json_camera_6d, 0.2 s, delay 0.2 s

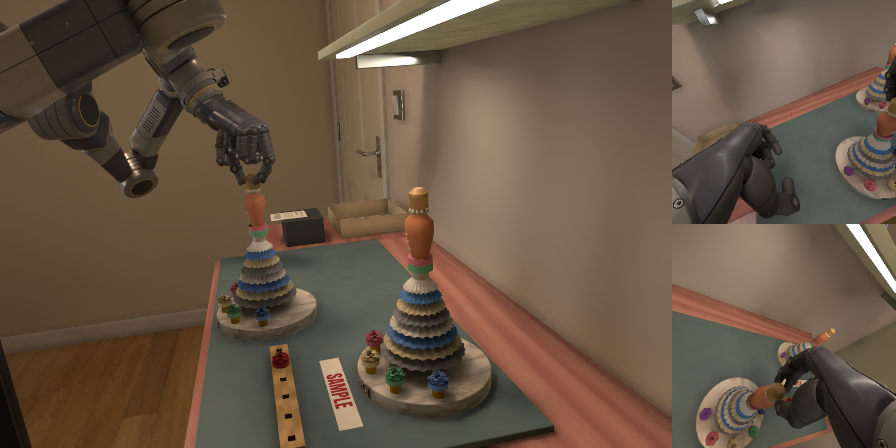R -145 -81 809, 8 96 27, 95 2 -32, 14, tips 10 31 123, 25 62 125, 6 58 124, -10 42 56, -22 42 51. L -200 -123 1022, 13 99 -7, -98 12 -16, 22, tips 17 -21 107, 17 -72 108, 6 -44 74, -10 -40 66, -21 -39 60. Base. Camera 1245, -7 -96 -27
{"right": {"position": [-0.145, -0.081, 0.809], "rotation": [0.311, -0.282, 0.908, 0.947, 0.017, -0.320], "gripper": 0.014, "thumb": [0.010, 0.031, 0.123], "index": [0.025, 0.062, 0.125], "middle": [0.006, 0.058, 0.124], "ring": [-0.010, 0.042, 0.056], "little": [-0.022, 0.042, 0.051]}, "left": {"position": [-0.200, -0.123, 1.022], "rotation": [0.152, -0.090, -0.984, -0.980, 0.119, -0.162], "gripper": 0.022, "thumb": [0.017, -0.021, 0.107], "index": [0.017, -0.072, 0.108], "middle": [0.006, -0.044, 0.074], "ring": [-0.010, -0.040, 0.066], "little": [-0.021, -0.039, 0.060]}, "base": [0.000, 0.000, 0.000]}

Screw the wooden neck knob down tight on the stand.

{"right": {"position": [-0.145, -0.082, 0.812], "rotation": [0.451, -0.272, 0.850, 0.890, 0.063, -0.452], "gripper": 0.000, "thumb": [0.023, 0.046, 0.118], "index": [0.022, 0.052, 0.122], "middle": [0.006, 0.055, 0.123], "ring": [-0.010, 0.043, 0.056], "little": [-0.022, 0.042, 0.050]}, "left": {"position": [-0.200, -0.123, 1.023], "rotation": [0.152, -0.091, -0.984, -0.980, 0.119, -0.162], "gripper": 0.022, "thumb": [0.016, -0.021, 0.107], "index": [0.016, -0.073, 0.108], "middle": [0.006, -0.044, 0.074], "ring": [-0.010, -0.040, 0.066], "little": [-0.021, -0.039, 0.060]}, "base": [0.000, 0.000, 0.000]}
